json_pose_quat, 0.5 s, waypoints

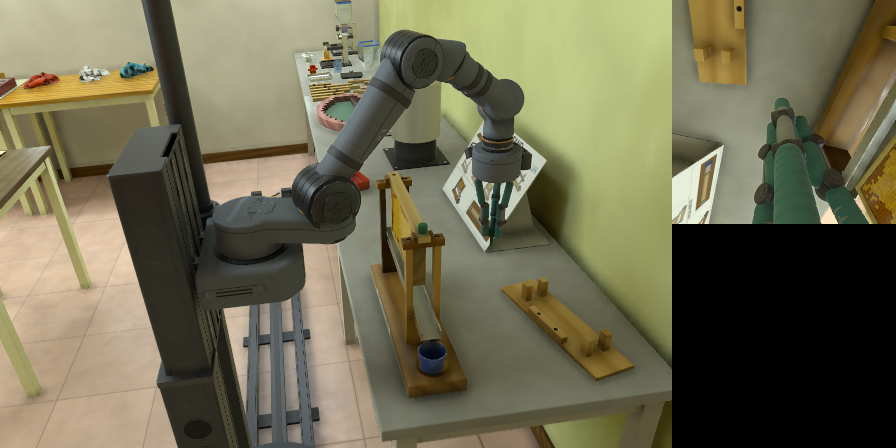R 588 88 218, 2 0 -100, -49 -87 -1, 17. Base. Camera 165 -961 865, 6 87 -49, 99 -11 -7
{"arm": {"position": [0.588, 0.088, 0.218], "rotation": [0.005, -0.967, 0.253, -0.009], "gripper": 0.017}, "base": [0.000, 0.000, 0.000]}

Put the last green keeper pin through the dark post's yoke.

{"arm": {"position": [0.471, 0.186, 0.341], "rotation": [0.003, -0.967, 0.254, -0.003], "gripper": 0.010}}
